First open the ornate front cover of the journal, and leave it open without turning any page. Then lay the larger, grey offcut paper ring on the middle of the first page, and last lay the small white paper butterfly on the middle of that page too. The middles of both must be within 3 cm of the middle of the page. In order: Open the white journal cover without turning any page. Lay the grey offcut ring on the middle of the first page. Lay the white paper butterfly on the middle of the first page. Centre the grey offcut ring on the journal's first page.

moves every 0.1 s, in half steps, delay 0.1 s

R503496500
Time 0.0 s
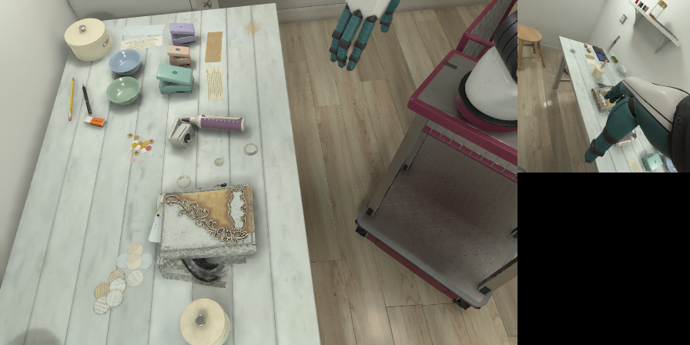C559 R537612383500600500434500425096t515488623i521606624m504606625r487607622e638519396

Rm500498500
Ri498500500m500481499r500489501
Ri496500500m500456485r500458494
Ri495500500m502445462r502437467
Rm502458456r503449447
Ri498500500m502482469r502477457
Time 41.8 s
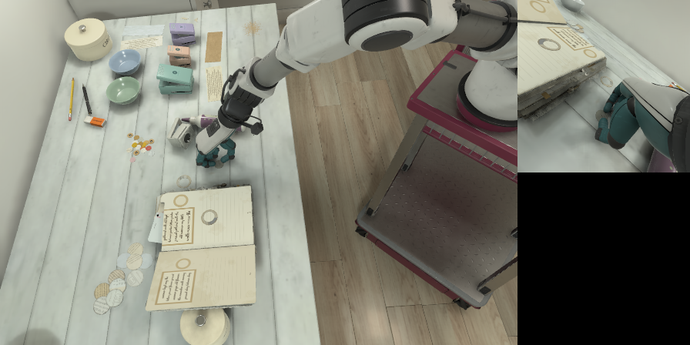C559 R456698377503600491405500469004t517533606i518562608m506543574r490540566e533575361

hold
hold
hold
hold
hold
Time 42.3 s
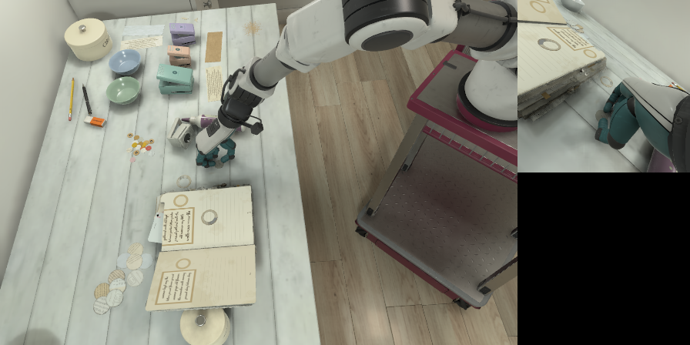C559 R456698377503600491405500469005t517533606i518562608m506543574r490540566e533575361

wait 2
Rt500501500i500499500
Rm500500499r500500499
hold
R503498500
Rm500500499r500500499
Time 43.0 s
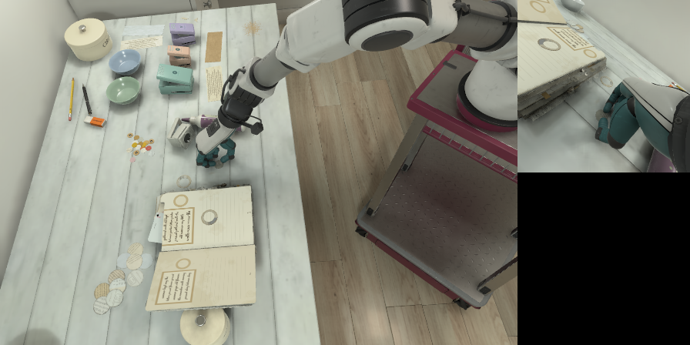C559 R456698377503600491405500469003t518533606i518561608m506543573r490540565e533575361

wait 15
R502498499
hold
hold
hold
hold
hold
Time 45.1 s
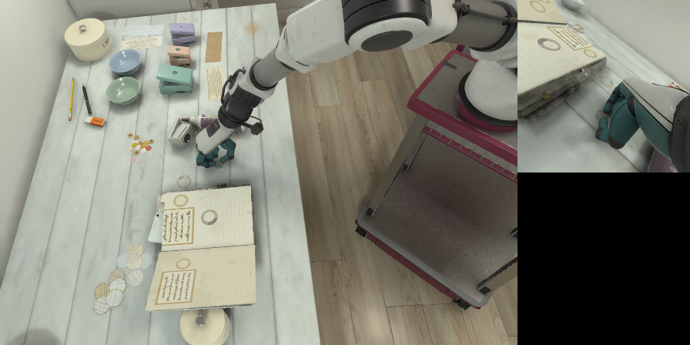C559 R456698377503600491405500469003t518534606i518561607m506543572r490540564e533575361

R503496500
hold
hold
hold
hold
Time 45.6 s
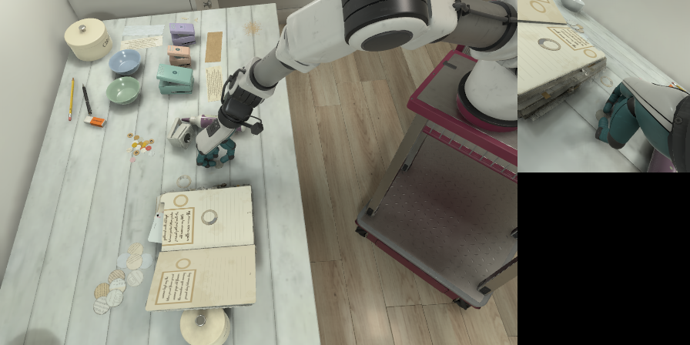C559 R456698377503600491405500469003t518534606i518561607m506543572r490540564e533575361

hold
hold
hold
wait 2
R503492500
R501488502500496500500t500498500i500501500
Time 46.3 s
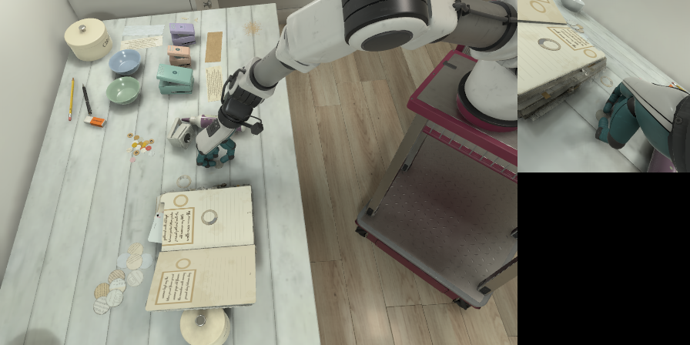C559 R456698377503600491405500469003t518534606i518561607m506543572r490540564e533575361

R498486504497476500500t500496500i499504500m500500501r500500501
R496488508494456499500t500494500i499505500m500500502
R496488512494448499500r500500502
R498488511494448499500r500500501
R500492507496468498500i500501500
